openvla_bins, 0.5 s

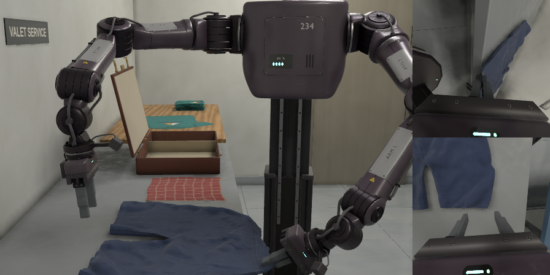R -273 161 1079, 10 98 20, 2 20 -98, 60. L 154 312 1155, -77 45 44, -58 -79 -20, 3. Base. Camera 571, 0 -98 -21

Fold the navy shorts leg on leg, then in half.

128 190 123 134 125 141 140 128 128 128 128 128 128 1 128 128 128
